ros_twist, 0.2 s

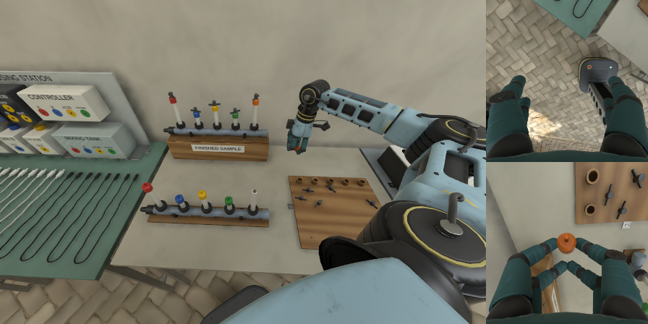R 448 -452 950, 4 4 -100, -82 57 -1, 19, tips 19 -18 130, 19 17 131, -19 7 127, -19 -6 127. L 328 375 1068, 0 0 -100, 0 -100 0, 112, tips 19 66 131, 19 -66 131, -19 -66 131, -19 66 131. Base. Head -29 47. Camera 122 -39 1389, 59 -34 -73, -49 -87 0

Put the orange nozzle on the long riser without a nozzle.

right_twist: {linear: {x: -0.046, y: 0.201, z: 0.078}, angular: {x: -0.68, y: 0.29, z: 0.83}}
right_gripper: {position: 0.004}
right_thumb: {thumb_x: 0.000, thumb_y: 0.000, thumb_z: 0.000}
right_index: {index_x: 0.000, index_y: 0.000, index_z: 0.000}
right_middle: {middle_x: 0.000, middle_y: 0.000, middle_z: 0.000}
right_ring: {ring_x: 0.000, ring_y: 0.000, ring_z: 0.000}
left_twist: {linear: {x: -0.001, y: 0.002, z: 0.000}, angular: {x: 0.00, y: 0.00, z: 0.00}}
left_gripper: {position: 0.112}
left_thumb: {thumb_x: 0.000, thumb_y: 0.000, thumb_z: 0.000}
left_index: {index_x: 0.000, index_y: 0.000, index_z: 0.000}
left_middle: {middle_x: 0.000, middle_y: 0.000, middle_z: 0.000}
left_ring: {ring_x: 0.000, ring_y: 0.000, ring_z: 0.000}
cmd_vel: {linear: {x: 0.000, y: 0.000}, angular: {z: 0.00}}
head: {pan: 0.00, tilt: 0.00}
